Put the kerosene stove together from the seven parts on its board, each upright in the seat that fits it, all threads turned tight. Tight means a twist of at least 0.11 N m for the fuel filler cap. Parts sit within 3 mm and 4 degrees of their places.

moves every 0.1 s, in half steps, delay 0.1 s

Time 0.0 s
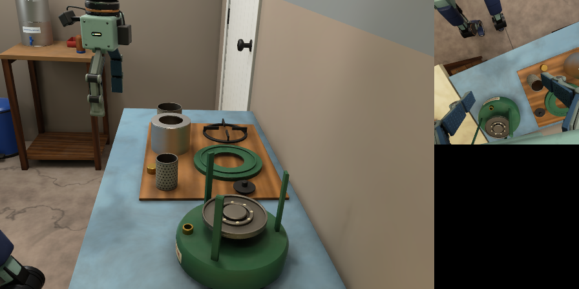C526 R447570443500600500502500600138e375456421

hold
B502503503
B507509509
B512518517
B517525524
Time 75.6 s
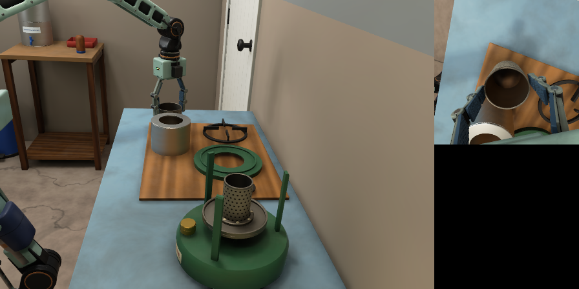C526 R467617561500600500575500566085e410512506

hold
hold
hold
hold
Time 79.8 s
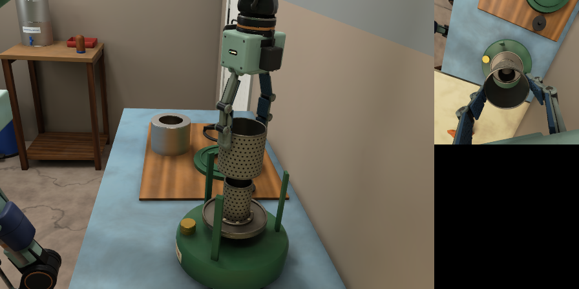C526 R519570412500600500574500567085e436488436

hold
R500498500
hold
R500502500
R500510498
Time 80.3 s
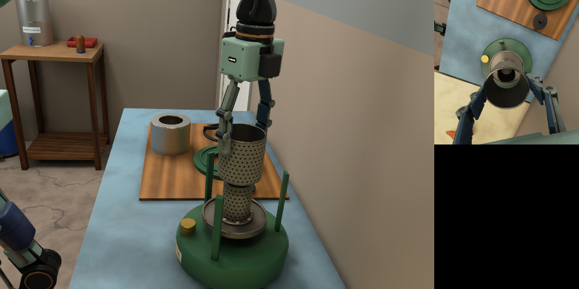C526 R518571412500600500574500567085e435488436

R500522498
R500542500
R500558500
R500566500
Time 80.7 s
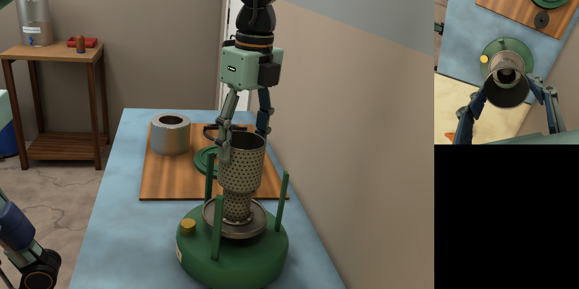C526 R518578412500600500574500567085e437490436

R500564502
R500554502
R500542500
R500530500
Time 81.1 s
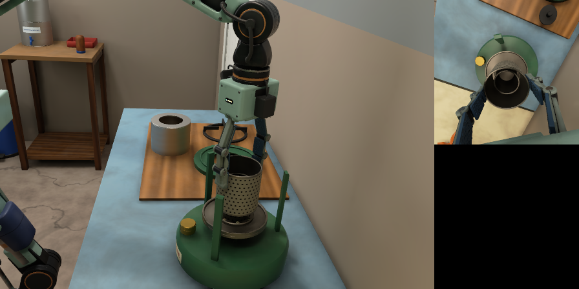C526 R519591412500600500574500567085e440494436

R500520500
R498514500
R498512500
R500508500
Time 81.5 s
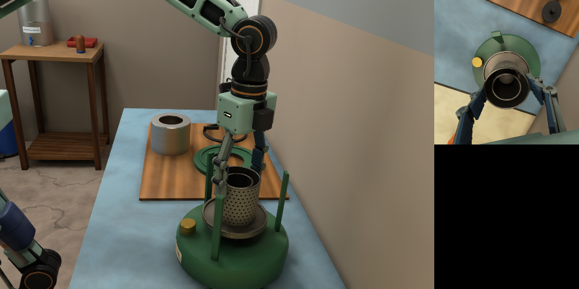C526 R518596412500600500574500567085e440496436

hold
hold
R500504500500500502515
hold
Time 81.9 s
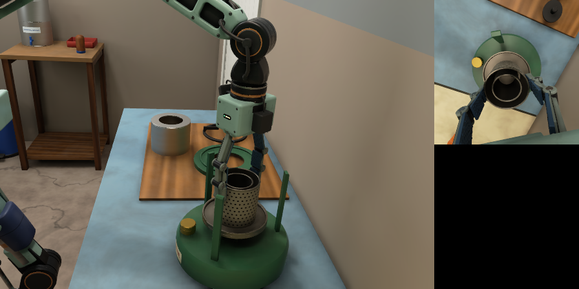C526 R518596412500600500574500567085e441496436

hold
hold
hold
hold
R500486500
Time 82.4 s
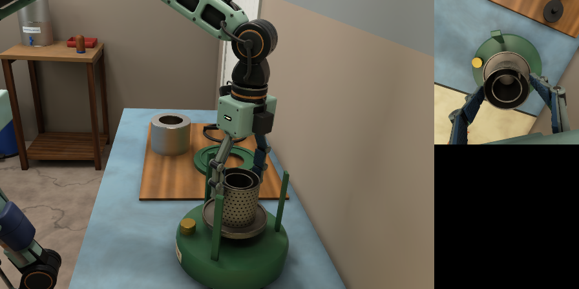C526 R518596412499600500574501567100e441496436

R500470500
R502444506
R504428518
R511440552498500498500
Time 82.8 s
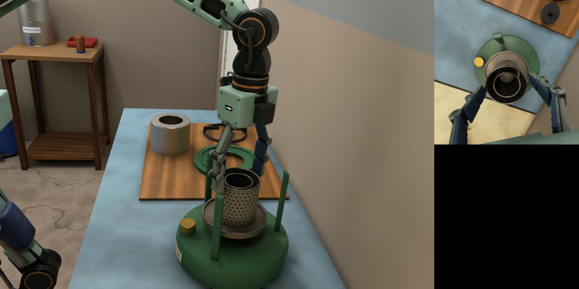C526 R519590412499600500574501567100e439494436

R516466586
R519486607496500498500
R519496609496500496500
R519500607496500496500
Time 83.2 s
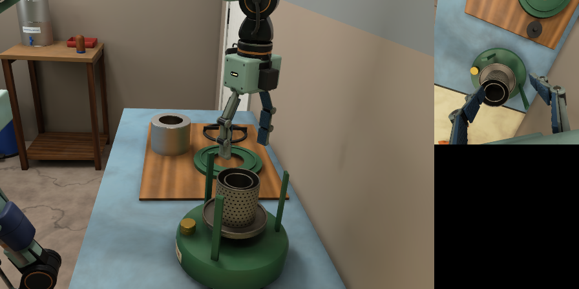C526 R521581428501600498574501567100e437491444

R519502607498500496500
R519508607498500496500e505526554
R519514603498500498500
R518532592498500498500
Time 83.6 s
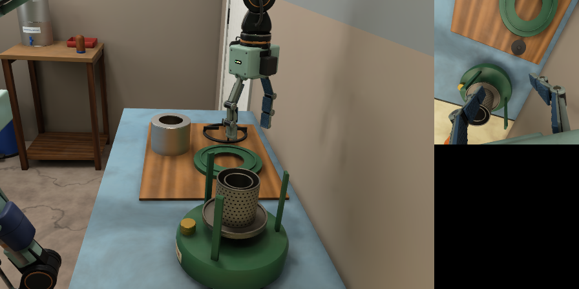C526 R526582455504600495574500567100e438497458

R514552576498500498500
R509570552
R505580532500500498500
R504582512
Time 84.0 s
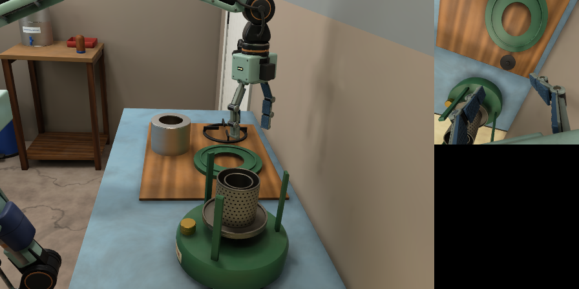C526 R529594469505600493575501567100e441507465

R500580504
R500578500
R500574500
R500558500
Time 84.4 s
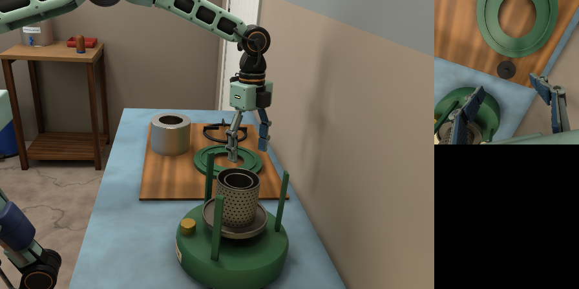C526 R529611470505600493575501567100e444515466

R498536500
R498518500
R500506500
hold
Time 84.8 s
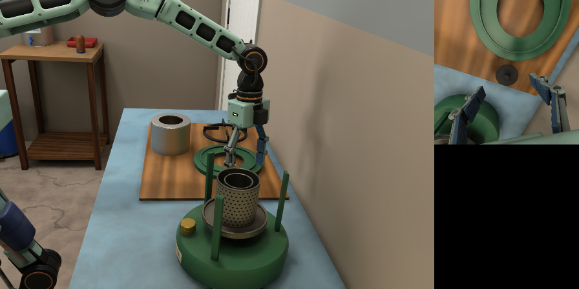C526 R529619470505600493575501567100e444517466

hold
R500508500500500500460
R500518500500500500460
R502532500500500498460
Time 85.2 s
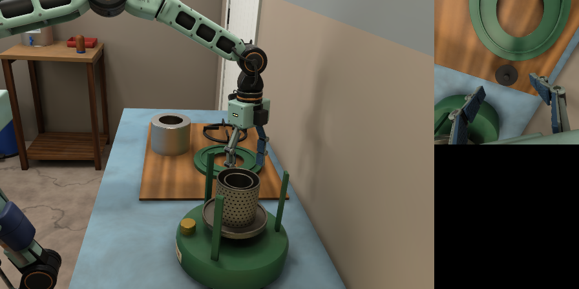C526 R529620470505600493575500567094e445518466

R502540500500500498460
R500538500500500500462
R502524500
hold
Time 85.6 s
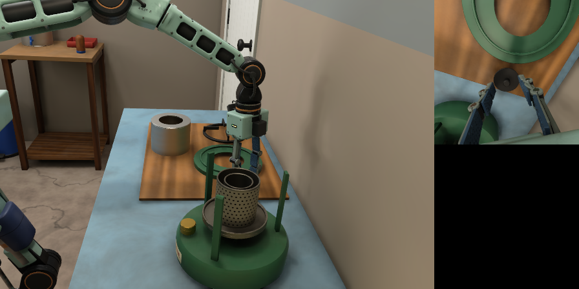C526 R529627470506600493575500567040e446523466

R500502500
hold
hold
R500500500500500500469
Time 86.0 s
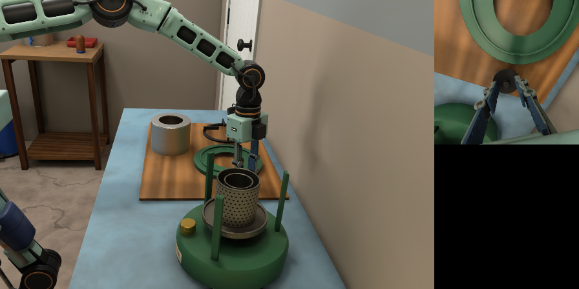C526 R529628470506600493575500567038e446523466

hold
hold
hold
hold
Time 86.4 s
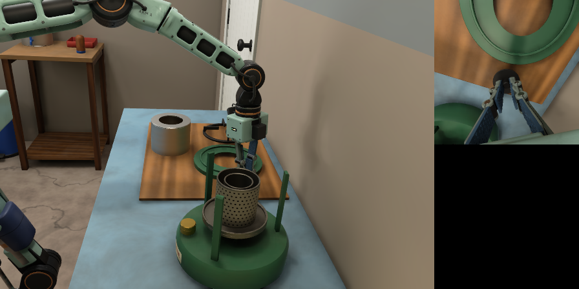C526 R529628470506600493575500567015e446523466

hold
hold
hold
R500486500
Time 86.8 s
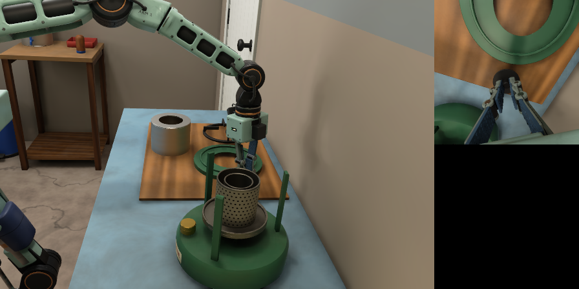C526 R529628470506600493575500567014e446523466

R500472500
R500446500
R500426500
R502406500
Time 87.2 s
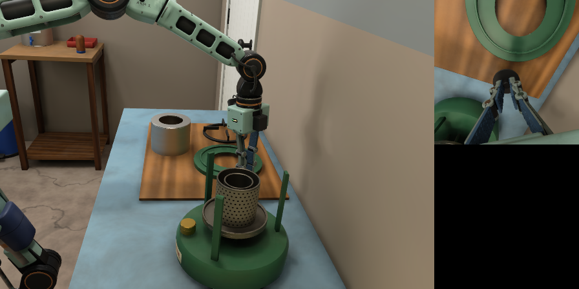C526 R529617470506600494575500567014e444516466

R500398500
R500396496
R498396488
R495402470
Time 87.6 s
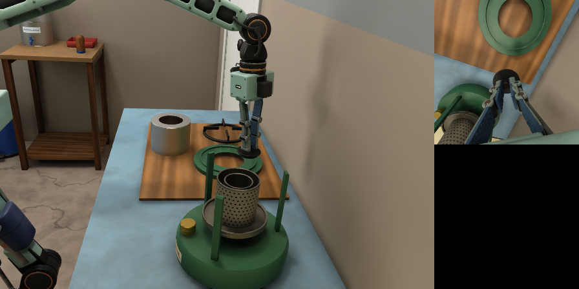C526 R529595469506600494575500567014e440505464

R491412452
R488428432
R484444416e483456472
R482466406
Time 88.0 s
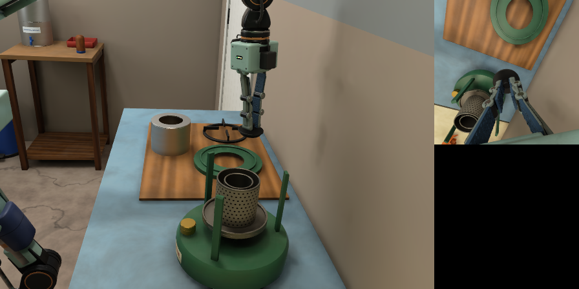C526 R526579455506600494575499567014e436494458

R481480399
R481490397
R481492395
R481492397
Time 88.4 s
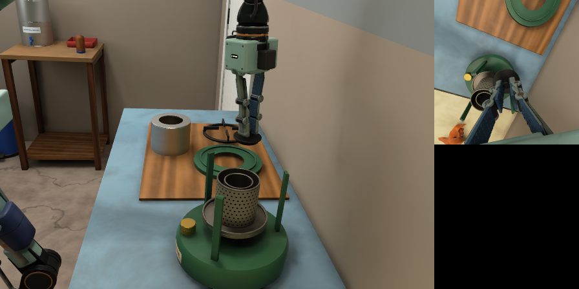C526 R522576433506600494575499567014e434488449

R481494399
R482506412
R486520428
R493526458
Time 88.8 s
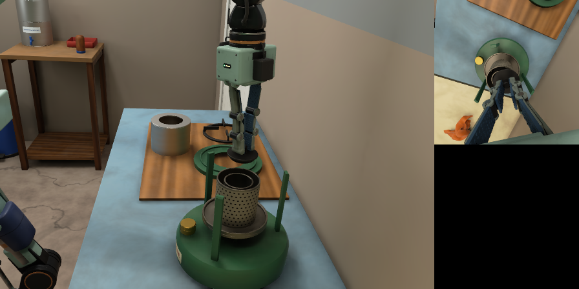C526 R519577414506600494575499567014e433486441

R496526486
R498516500
hold
hold
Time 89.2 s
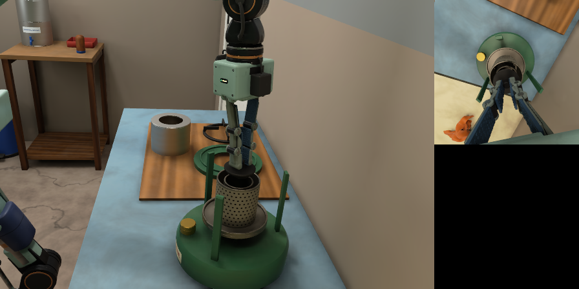C526 R518581412506600494575500567014e434486440

R502510502
R502522502
R500526502
R500522500
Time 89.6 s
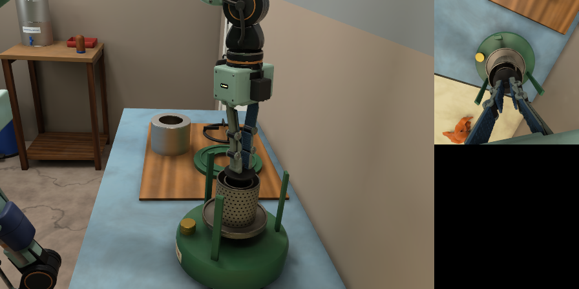C526 R518584412506600494575500567014e435488440

R500518500
R500516500
R500510500
hold
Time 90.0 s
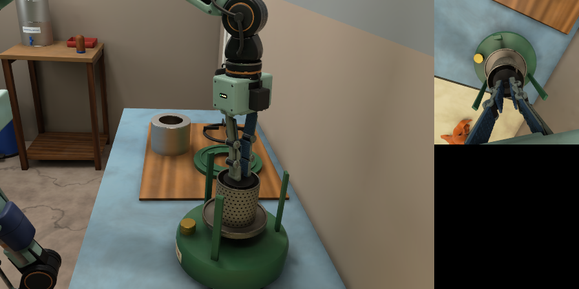C526 R518587412506600494575500567014e436489440

R500502500
hold
R500502500500500500513
hold
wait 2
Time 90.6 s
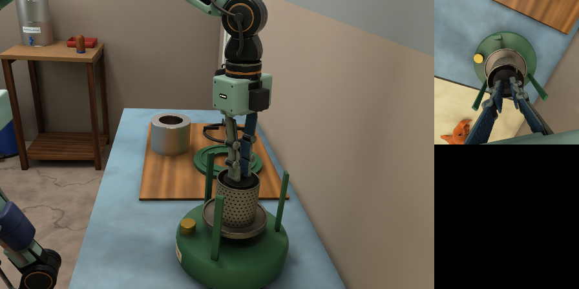C526 R518588412506600494575500567021e436489440

hold
hold
R500488500500500500540
R500472502500500500540
R496448510500500500540
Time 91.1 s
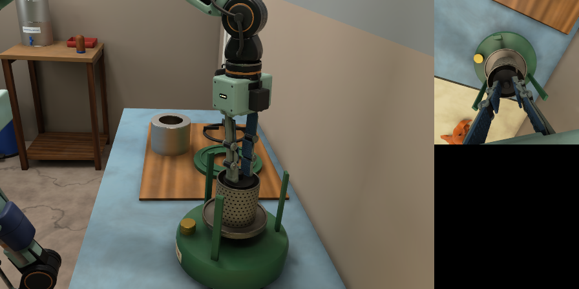C526 R518586412506600494575500567032e435488440

R491436524500500500540
R479450555500500502540
R468482583502500502540
R463506597502500502540
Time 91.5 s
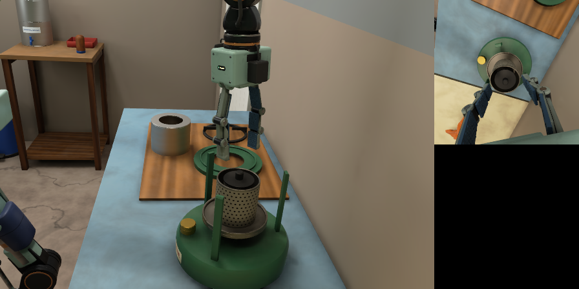C526 R515575421506600494575500567085e429481445

R461516597502500502540
R461520597502500502531
R461520599e473490547
R461520599502500502500e475494547
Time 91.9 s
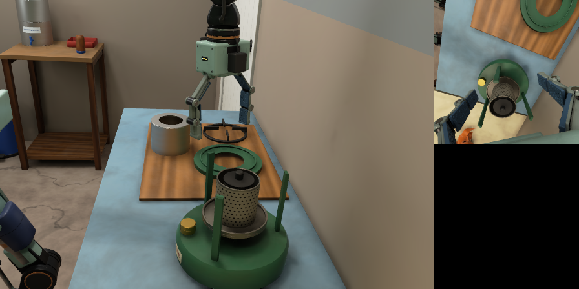C526 R508578439505600495575499566135e423478452

R461520597
R461520597502500502500
R461520597
R461522597502500502500
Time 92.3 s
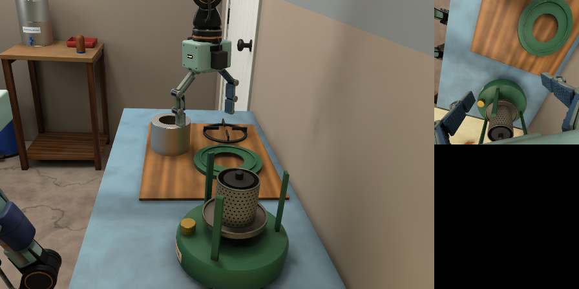C526 R498583463504600496575500566138e416476464

R461522597
R461520599502498504500
R461520597
R461522599504500502500
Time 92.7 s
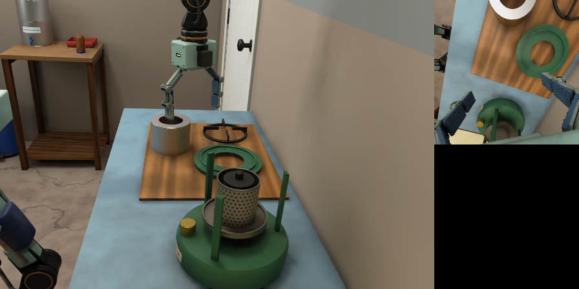C526 R490588485502600497575501567138e412477472

R461520597
R461520597
R461522597502500502500
R461520597504500502500
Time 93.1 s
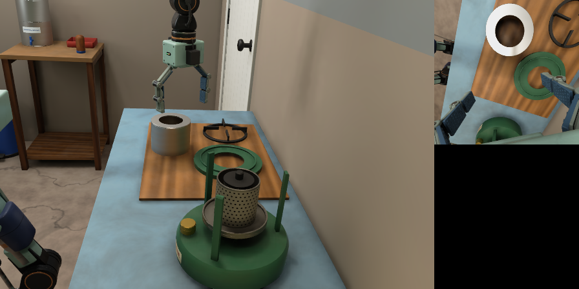C526 R482592503501600498575500566138e410479479

R464522593
R468534581
R476546559502500502500
R487542532
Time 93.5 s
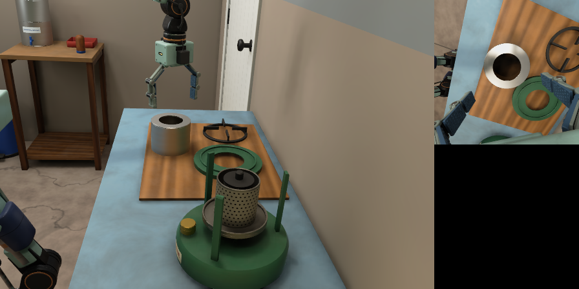C526 R474597523501600499575500566138e407485487

R498530510
R498516500
hold
hold
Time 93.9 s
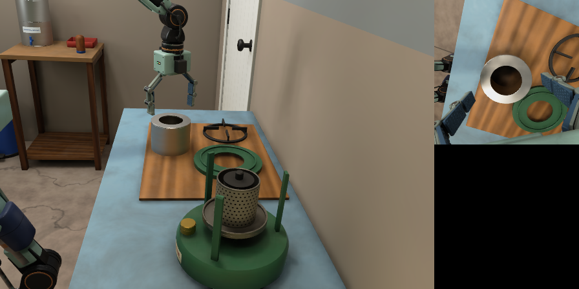C526 R472605527500600500575501566138e409488490

hold
R500508500
R500518500
R500532500
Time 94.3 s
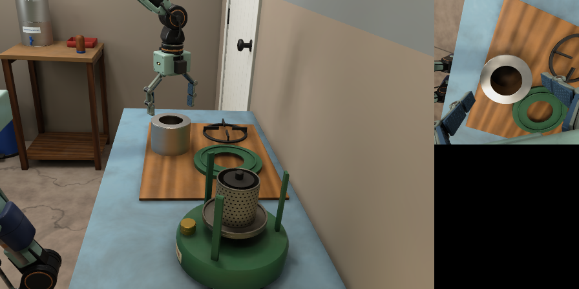C526 R472606527500600500575500566138e409489491

R500542498
R500544500
R498540500
R500530500
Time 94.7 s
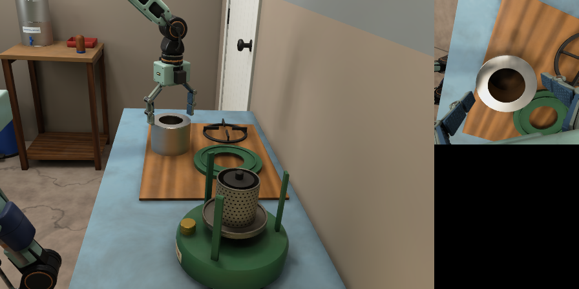C526 R472614527500600500575501566138e412494493

R500522500
R500510500
hold
R500500500
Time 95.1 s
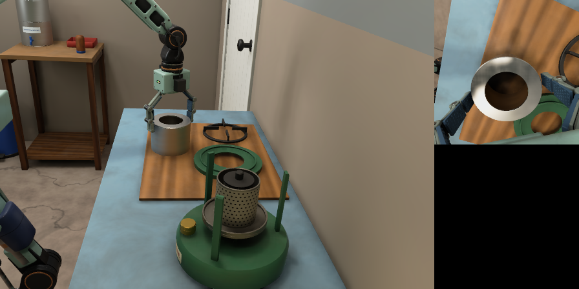C526 R472618527500600500575500566138e412495493

hold
R500500500500500500476
hold
hold
hold
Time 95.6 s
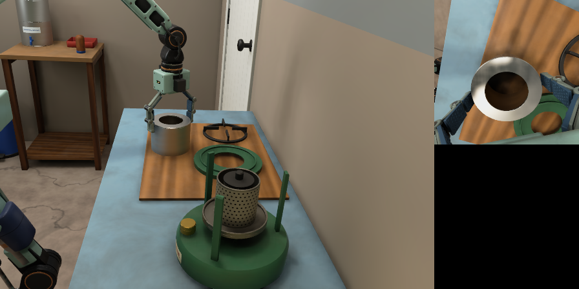C526 R472618527500600500575500566127e412495493

hold
hold
hold
hold
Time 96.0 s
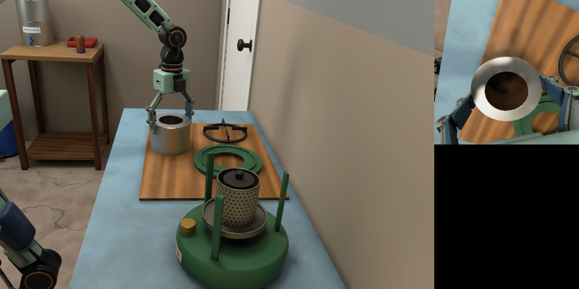C526 R472618527500600500575500566123e412495493

R500488500
R500470500
R502440500
R502416498
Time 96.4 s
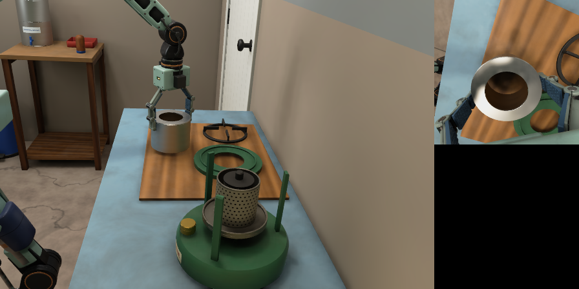C526 R472614527500600500575500566123e412493492

R504400490
R509396478
R519400458500502500500e481456467
R526414441
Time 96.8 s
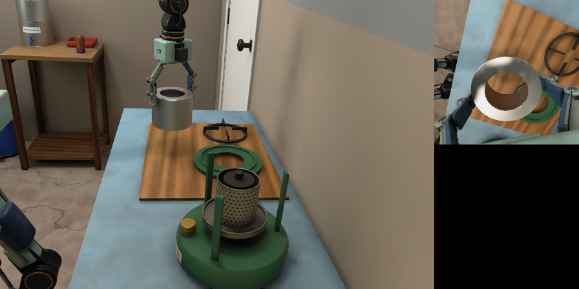C526 R474592523500600500575500566123e407483487

R530432423
R536446409498502500500
R539462403
R541472399
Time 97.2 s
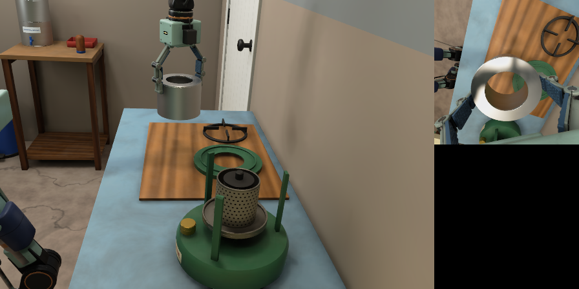C526 R482578503500600500576500565123e406475475

R541476399500502500500
R541476397500504500500
R541476399
R541476399498502500500
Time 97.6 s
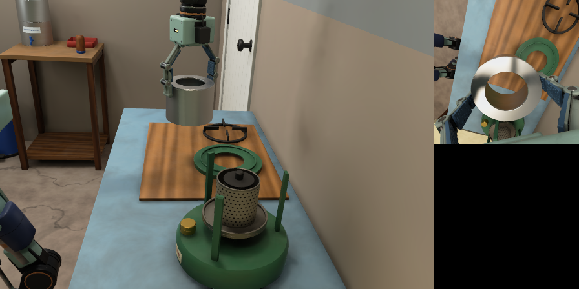C526 R491573481500600501577500564123e410472466

R541476399498502500500
R539476401500502500500
R539476399500502500500
R541476399
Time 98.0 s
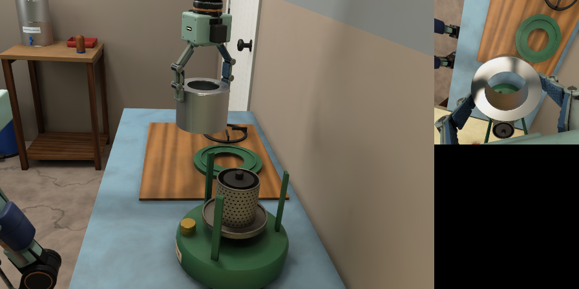C526 R499568459500600501578500563123e416473458

R541478397498504500500
R541478399
R541476399500502498500
R539476399500502498500
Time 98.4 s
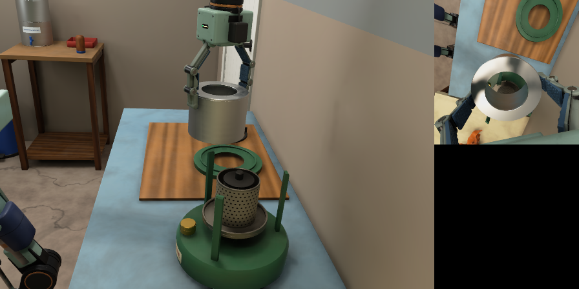C526 R507563440499600500579500562123e422476451

R539478399
R539484401500502500500
R534508415
R526532435
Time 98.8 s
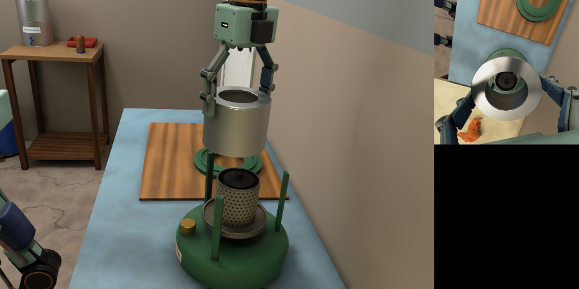C526 R517560416499600501579500561123e433485438

R513538466498502498500
R504530490e508510506
R500514500
hold
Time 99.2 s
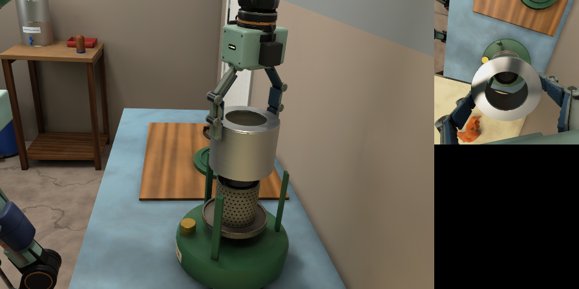C526 R519567412500600500580500560123e435488437

hold
hold
R500512502
R500528502
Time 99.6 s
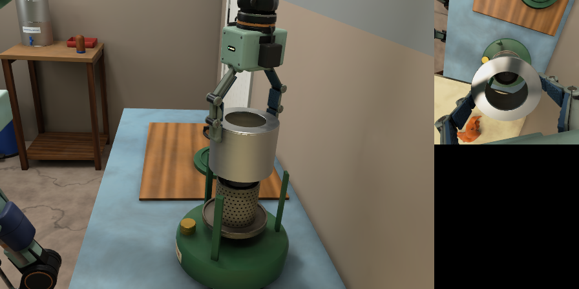C526 R519567412500600500580500560123e435488437

R500550500
R500566500
R500574500
R498574502
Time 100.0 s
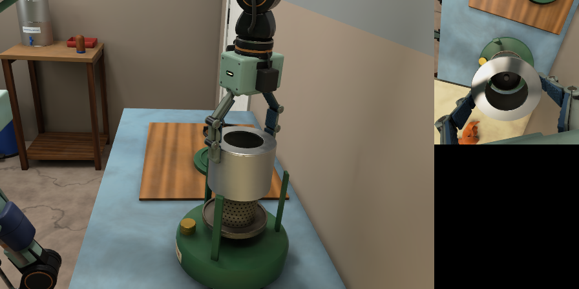C526 R519579412500600500580500560123e437490437

R498566500
R498554500
R498538500
R500524500
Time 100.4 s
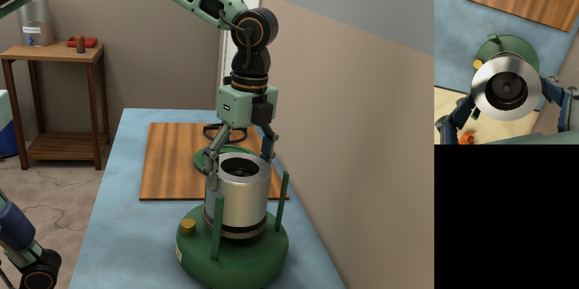C526 R518594412500600500580500560123e440495438

R500518500
R500516500
R500508500
hold
